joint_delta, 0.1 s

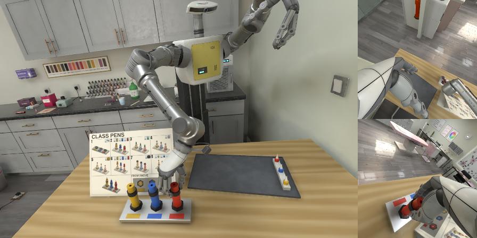R joints 77 63 -109 66 -108 68 -62, 641 -546 102, 0 0 -100, 4 -100 0, 28, tips 15 27 134, 25 72 135, 7 71 135, -11 47 60. L joints 111 2 -31 32 71 -101 81, 694 -204 586, -42 -54 -73, -79 -17 59, 104, tips 9 10 133, 25 -112 135, 6 -113 135, -11 -113 131. Torso joints 893. Base. Camera 1109 -708 593, -83 38 -40, 46 88 -12

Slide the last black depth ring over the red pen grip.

R500500500500500500500485t502516495i499492498m500493498r500500500 L500500500499500500500500 B500500500
